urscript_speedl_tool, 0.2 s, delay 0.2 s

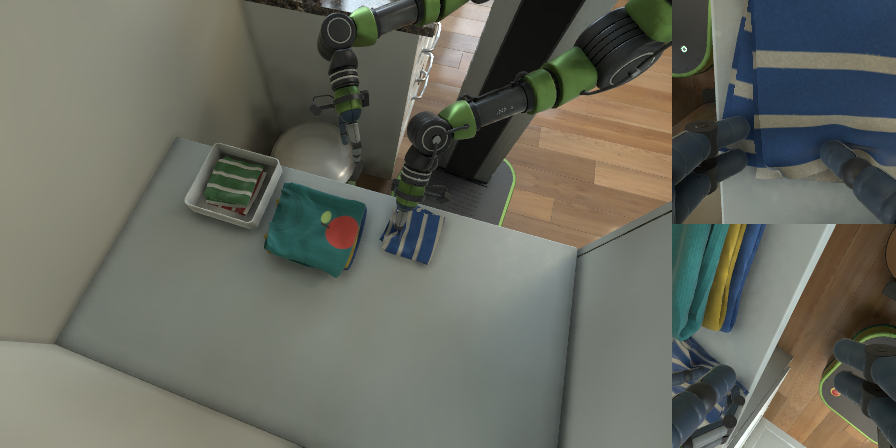R 4 721 486, 8 93 -37, -19 37 91, 63, tips 0 -40 146, 12 40 147, -12 40 147. L 127 810 352, -1 100 -3, -35 -3 -94, 46, tips 0 32 145, 12 -31 146, -12 -31 146. Base. Camera 831, -5 93 37, 100 5 0

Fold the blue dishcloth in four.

speedl(in_tool([0.000, 0.000, 0.000, 0.00, 0.00, 0.00]), a=5) # right
rq_move(126) # right
set_thumb([0.000, 0.000, 0.000]) # right
set_index([0.000, 0.000, 0.000]) # right
set_middle([0.000, 0.000, 0.000]) # right
speedl(in_tool([0.000, 0.011, -0.001, 0.00, 0.00, 0.00]), a=5) # left
rq_move(251) # left
set_thumb([0.000, -0.101, -0.041]) # left
set_index([0.000, 0.081, -0.028]) # left
set_middle([0.000, 0.081, -0.025]) # left
set_base([0.000, 0.000, 0.00])
